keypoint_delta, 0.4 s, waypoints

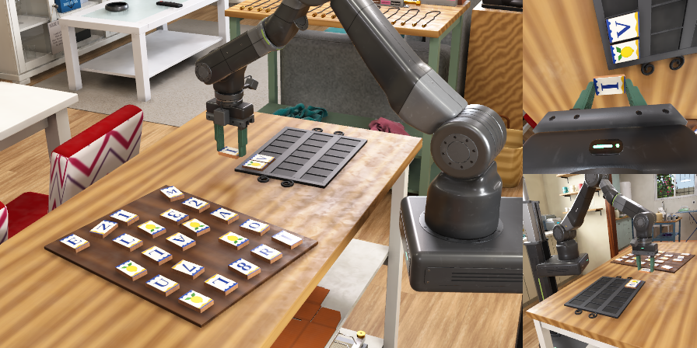R -92 766 1747, 0 100 -1, 84 0 -55, 55. Camera 834, -1 43 90, 100 2 0

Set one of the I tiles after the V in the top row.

R561505564511500488493499508
